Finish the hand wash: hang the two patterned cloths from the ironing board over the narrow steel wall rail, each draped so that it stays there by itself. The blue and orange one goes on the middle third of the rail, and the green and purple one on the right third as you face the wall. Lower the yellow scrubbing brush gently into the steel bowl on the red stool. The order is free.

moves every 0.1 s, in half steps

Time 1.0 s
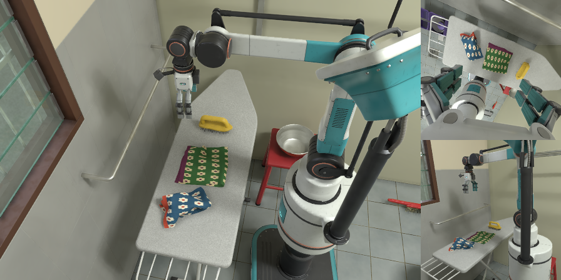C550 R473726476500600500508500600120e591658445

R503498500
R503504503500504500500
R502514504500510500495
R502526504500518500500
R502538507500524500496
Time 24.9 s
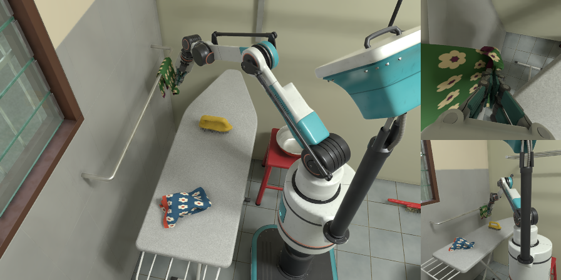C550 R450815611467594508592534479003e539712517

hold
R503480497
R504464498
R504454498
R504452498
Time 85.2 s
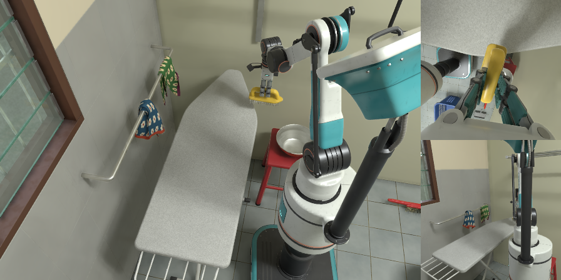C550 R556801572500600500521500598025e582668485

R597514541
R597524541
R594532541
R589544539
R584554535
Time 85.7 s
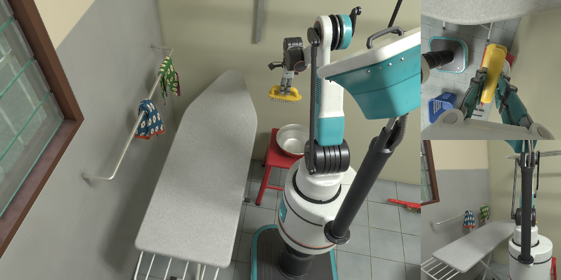C550 R584812585500600500521500598025e589673497

R578562532
R573568530
R567576527
R561582525
R554584521
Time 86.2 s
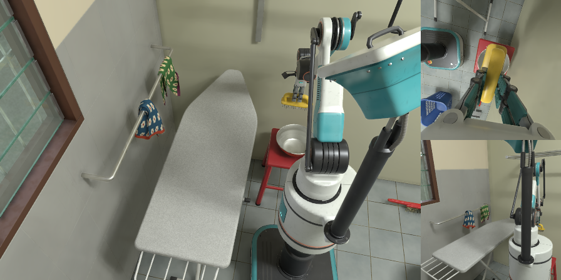C550 R603833593500600500521500598025e597686515

R546586517
R538590515
R531592514
R525594509
R519594506
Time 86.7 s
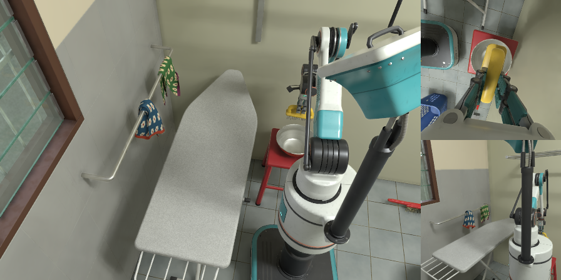C550 R612860597500600500521500598025e604706531

R510594504
R504592501
R501586499
R501576499
R501556499
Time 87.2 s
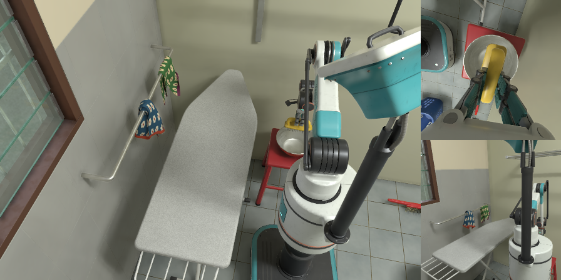C550 R613885598500600500521500598025e606728542

R500536497
R500514497
R499502499
R500496500
hold
hold
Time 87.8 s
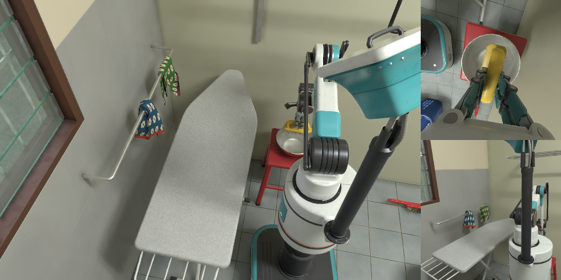C550 R613888598500600500521500598025e606733543

R500504497e500510500
R500518497e500524500
R500534500e500540500
R500544500e500550503
R500552497e500556503
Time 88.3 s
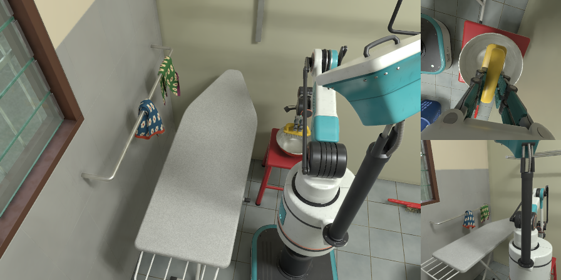C550 R613896598500600500521500598025e606741543

R500548497e500552503
R500536500e500542500
R500530500e500536500
R501524499e500532500
R501530499e500536500
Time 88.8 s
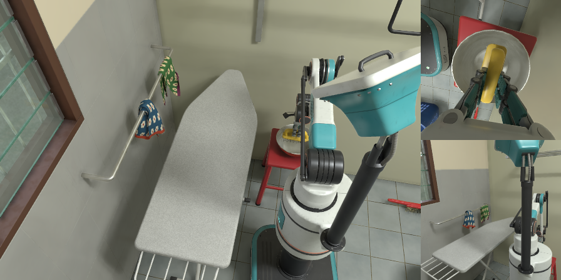C550 R613906598500600500521500598025e606752544

R500536497e500542500
R499532499e499538499
R500518500e500526497
R500504500
hold
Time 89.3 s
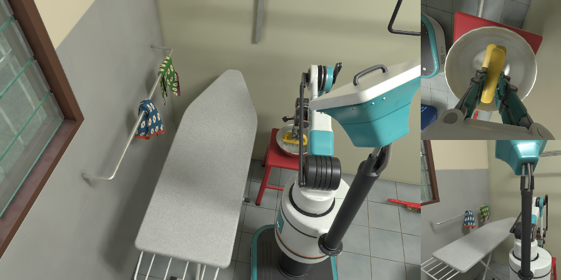C550 R613914598500600500521500598025e606759543

hold
hold
hold
R501500499
R501504499
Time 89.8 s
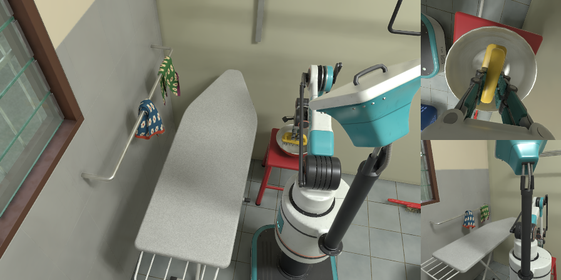C550 R613915598500600500521500598025e606759543

R501506499
R500508500
R500508500
R500508500
R500508500
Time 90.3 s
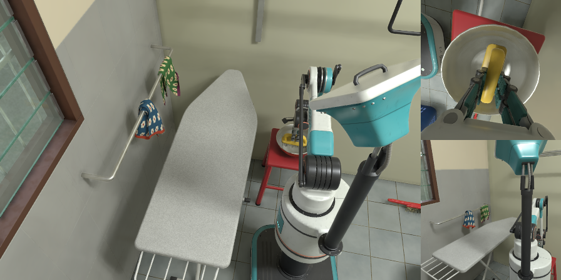C550 R613918598500600500521500598025e606762544

R500508500
R501508499
R501508499
R500508500
R500508500
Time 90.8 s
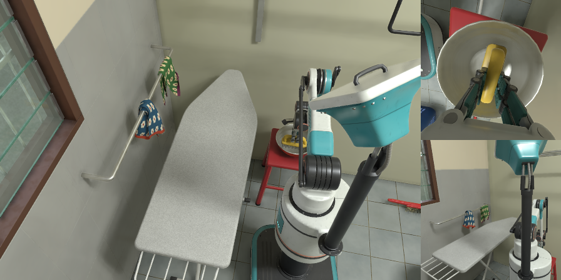C550 R613920598500600500521500598025e606765545

R500508500
R500496500
hold
hold
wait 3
R501498499500500500540
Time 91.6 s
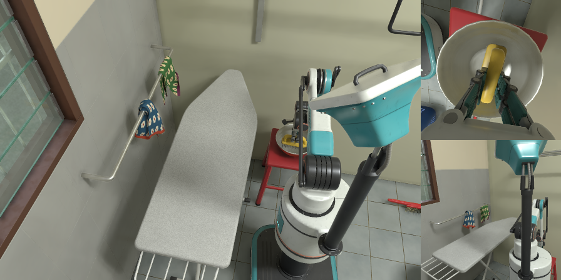C550 R613920598500600500521500598025e606765545

hold
hold
hold
R499498499
hold
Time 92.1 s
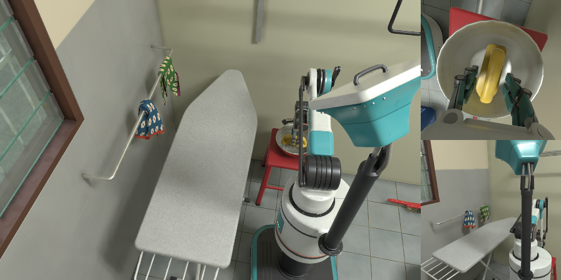C550 R613920598500600500521500598065e606765545

R499488499
R501474499
R501454499
R500434500
R499418499
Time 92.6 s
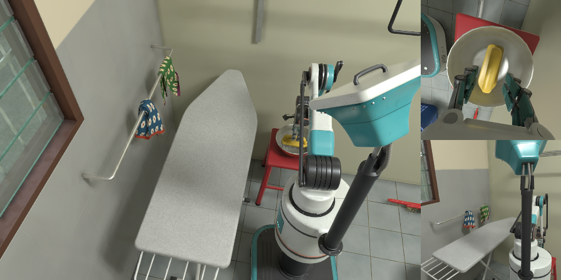C550 R613909598500600500521500598065e606757543

R500408497
R501402499
R501400499
R501408499
R500420500
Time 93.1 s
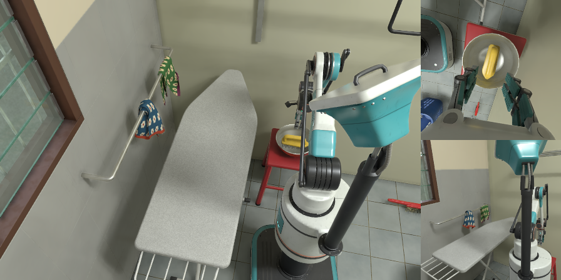C550 R613884598500600500521500598065e605735533

R500436500
R499454499
R501474499
R500488500
hold
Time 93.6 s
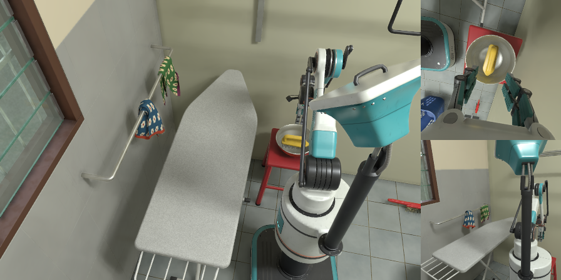C550 R613875598500600500521500598065e604727528

hold
hold
hold
hold
hold
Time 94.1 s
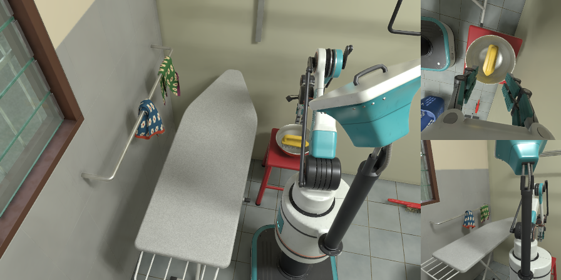C550 R613875598500600500521500598065e604727528

hold
hold
hold
hold
hold
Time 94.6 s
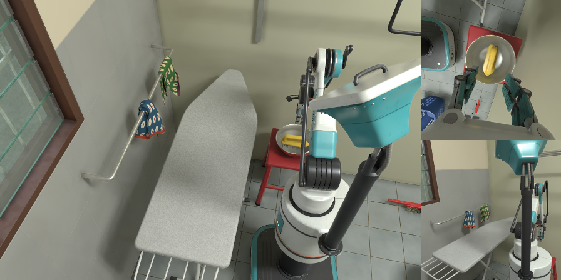C550 R613875598500600500521500598065e604727528

done
